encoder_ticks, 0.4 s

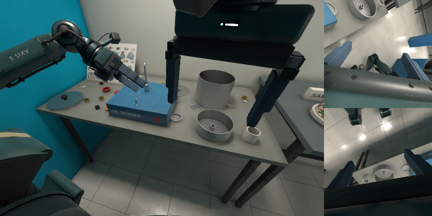R joints 131 7 -83 95 -48 97 -87, 284 49 366, 0 0 -100, 0 100 0, 110. L joints 88 89 -69 115 -45 69 0, 389 267 295, 26 -75 -61, -53 -63 56, 110. Torso joints 265. Base. Head 27 38. Camera 106 39 486, 70 36 -61, 46 -89 0
3537,2129,1103,3124,1498,3149,1055,110,3052,3060,1268,3360,1532,2829,2048,110,265,0,0,2048,2357,2479

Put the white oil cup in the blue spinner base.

3533,2128,1107,3124,1495,3152,1057,110,3261,2993,1058,3343,1334,2977,1956,110,266,0,0,2048,2357,2479
